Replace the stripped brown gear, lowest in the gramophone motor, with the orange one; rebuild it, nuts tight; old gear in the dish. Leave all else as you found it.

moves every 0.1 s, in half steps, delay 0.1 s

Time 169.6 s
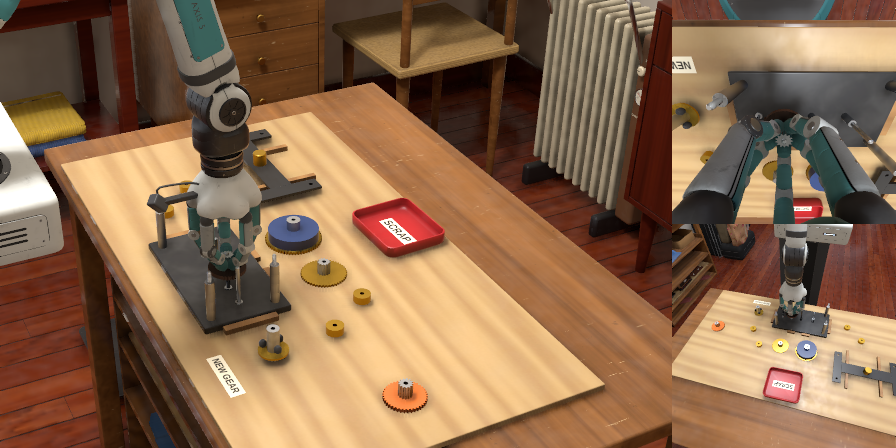C532 R460724591500600500546500589010t500487646i512495646m507511645r492511647l488497646e428566570

R501454498
R513466506
R532478520
R554488536i471513476
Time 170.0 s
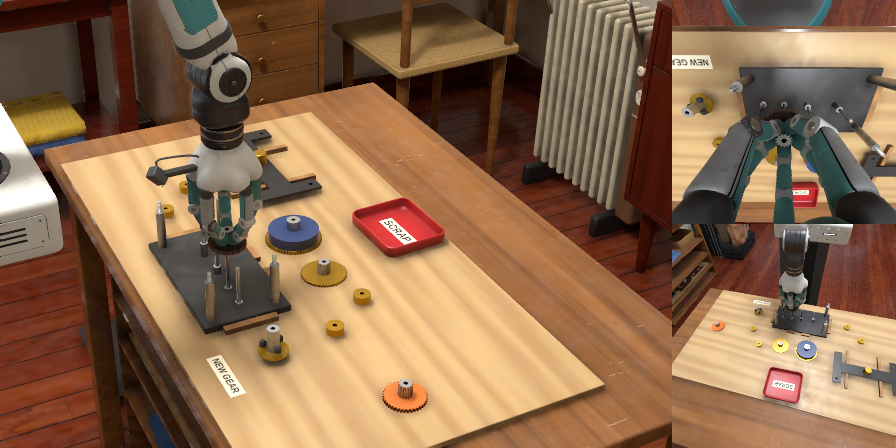C532 R461714591500600500546500589010t500487646i512496646m507511646r492511647l488497646e421561566

R574496548
R584502555
R588504556
R586506556
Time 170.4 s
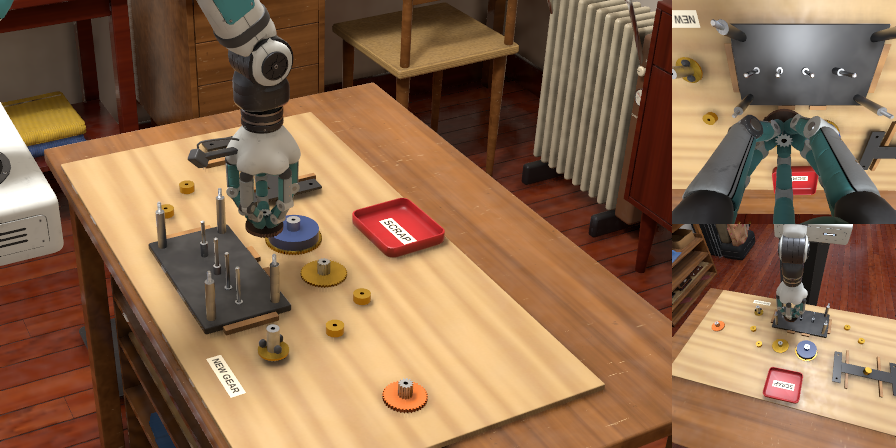C532 R476713601500600499546501589010t500488646i512496646m507511646r492511647l488497646e428566570

R586506556
R586508556
R586510556
R586512556
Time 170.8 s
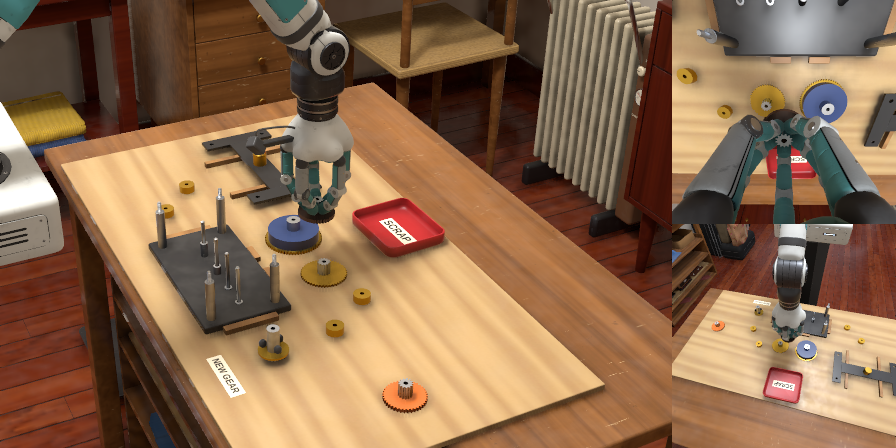C532 R495715614500600499546501589010t500488646i512496646m507511646r492511647l488497646e437577576

R586512556
R584512555
R583514553
R568514545i471514477m484475478r519471474l531507476
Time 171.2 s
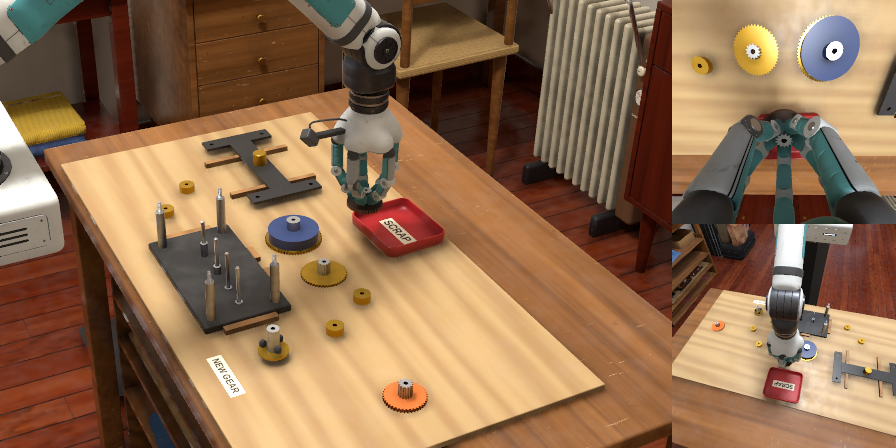C532 R513718627499600499546501589010t500488646i512496646m507511646r492511647l488497646e447592583

R549512531
R529506517
hold
hold
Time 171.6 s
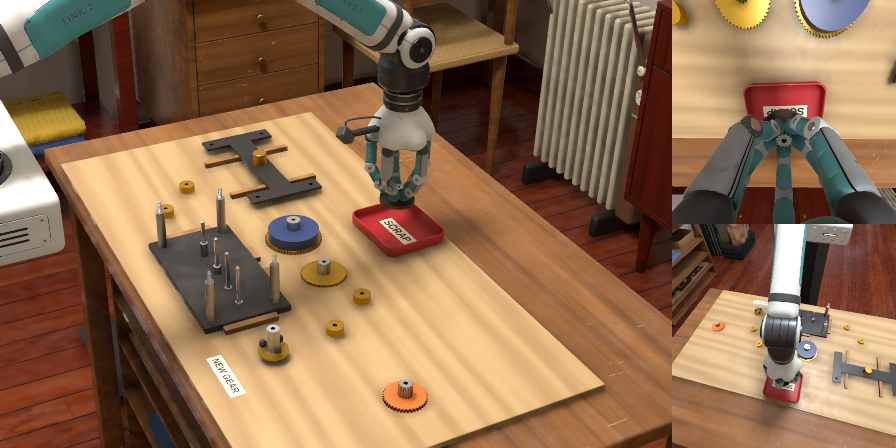C532 R525721634500600499546501589010t500487646i512496646m507511646r492510647l488496646e452605586

hold
hold
hold
R501496498
Rr521472474
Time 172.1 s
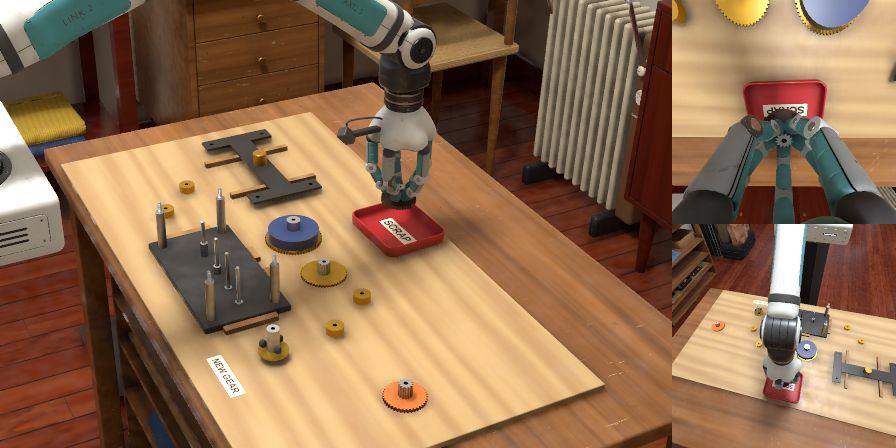C532 R525721634500600500546500589010t500488646i512496647m507511646r492510647l488496646e452605586

hold
hold
R501510498
R500522500
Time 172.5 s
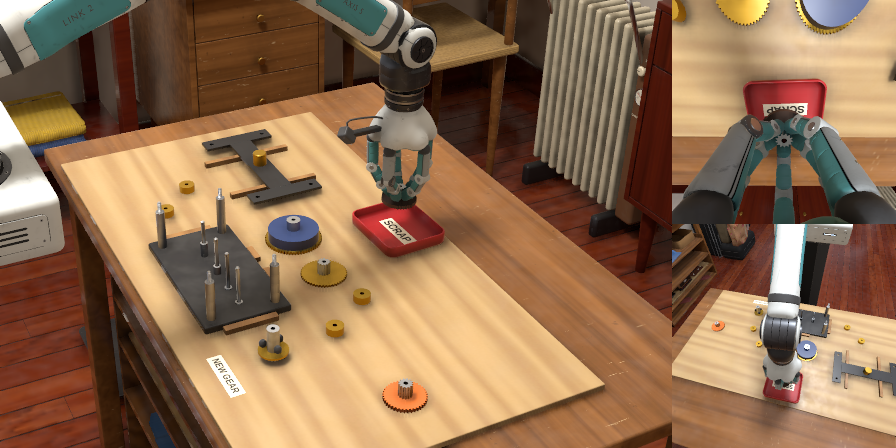C532 R525721634500600500546500589010t500488646i512496647m507511646r492510647l488497646e452605586

R500536500
R499542502
R500544500
R499540498
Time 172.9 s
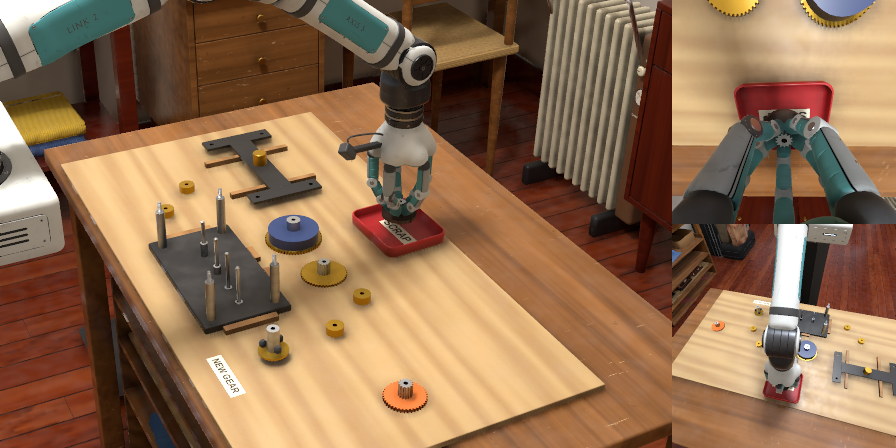C532 R526729635500600500546500589010t500488646i512496647m507511646r492510647l488497646e454611587

R499530498
R501516498t499517490i477510484m487480485r517478482l524506483
R499508498t500506497i492504496m495493496r506492495l509502495
Rt500499500i501500500m500500499r499500500l499500500
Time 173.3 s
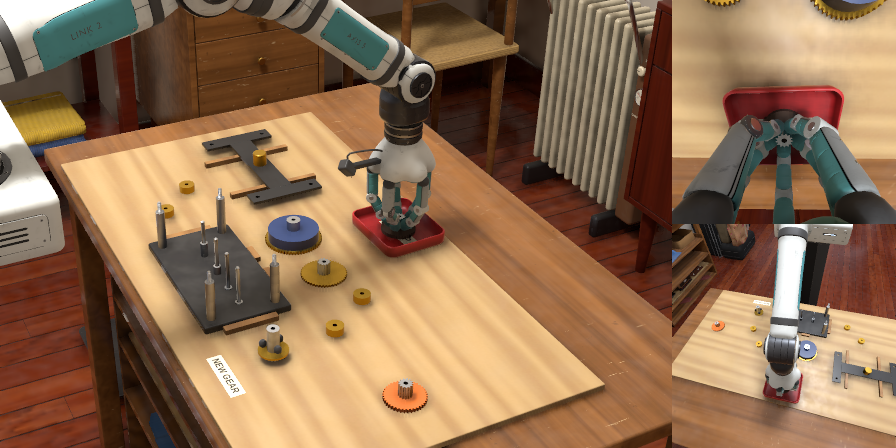C532 R526735635500600500546500589010t500487646i512496647m507511646r492511647l488497646e455616588

Rm500500499r499500500
Rt500500499i500500499m500500499r499500499
Rt500500499i500500499m500500499r500501499l500500499
Rt500498499i502500499m502502499r498502499l498499499
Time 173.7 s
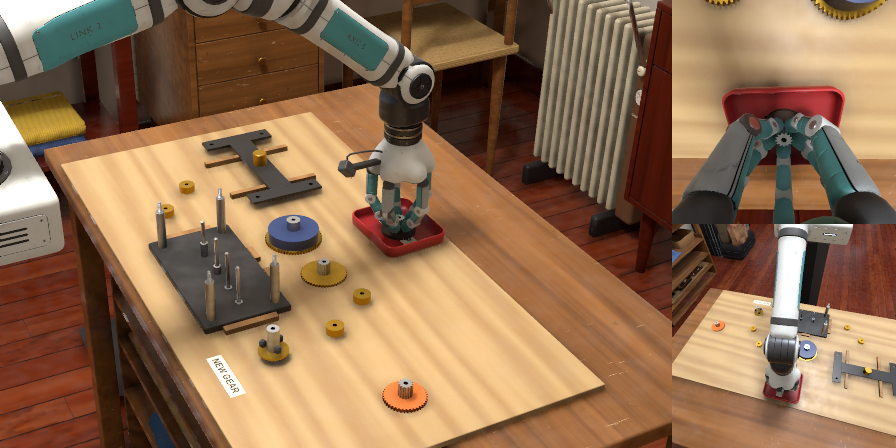C532 R526735635500600500546500589014t500485647i514495647m508512646r491512647l486496647e455616588

Rt500493499i507498499m505506500r496507499l494498499
Rt500490500i511497500m507509501r494509500l490496500
Rt500493500i507497500m505506501r495507500l493497500
Rt500497501m502502501r498503501l496498501
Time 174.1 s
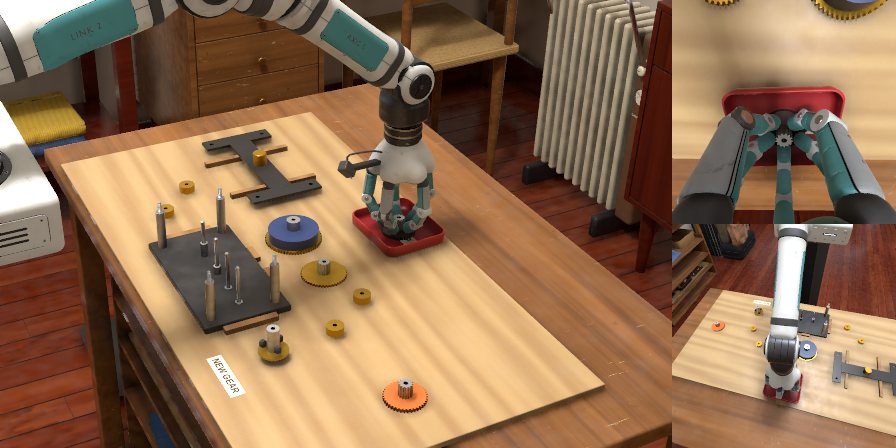C532 R526736635500600500546500589030t500477646i521493646m513518646r487518646l480494646e455616588

hold
hold
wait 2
R499482498
R499466498t500501500i499501501r501499500l501501500
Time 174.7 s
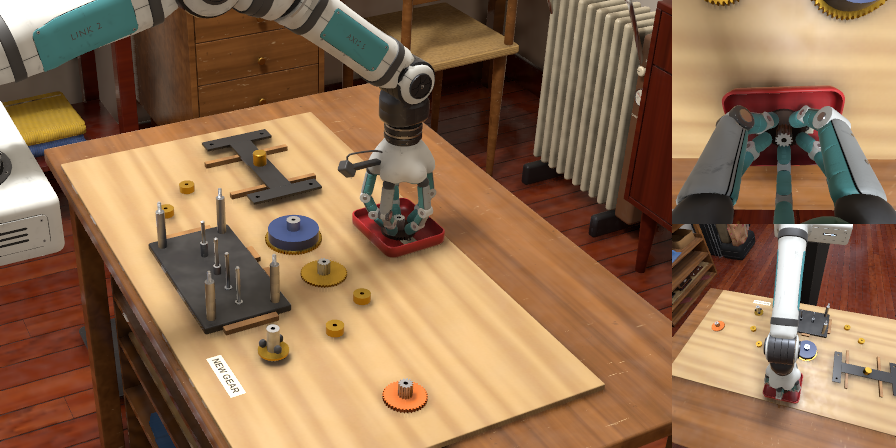C532 R525735635500600500546500589032t500476647i523492646m514519647r486520647l477492647e455616588

R499456496
R499456489i499501500
R499460466
R499466439
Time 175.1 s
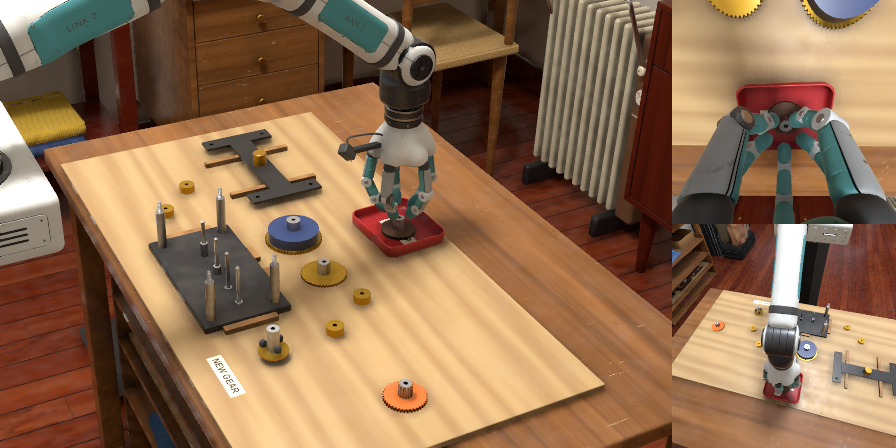C532 R525727634500600500546500589031t500477647i522493647m514519647r486519647l478493647e453610587

R497474416
R495480401
R495486395
R495488393
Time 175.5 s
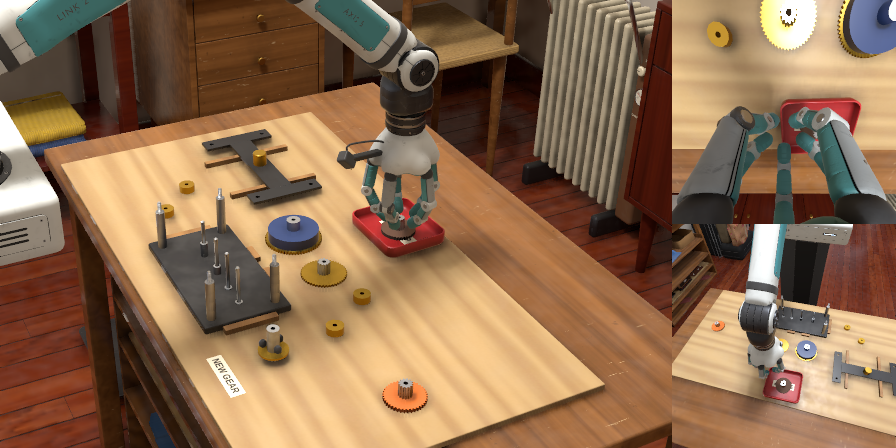C532 R525722615500600500546500589031t500477647i522493646m514519647r486519647l478493647e453598579

R495490393
R495492393
R495496395
R495496395
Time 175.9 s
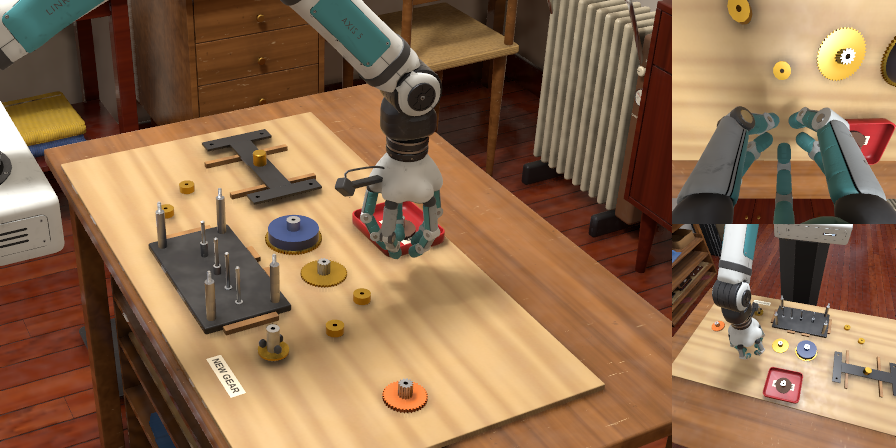C532 R524720592500600500546500589031t500477647i522493646m514519647r486519647l478493647e453590567

R495498393
R497498393
R495500395
R495500395
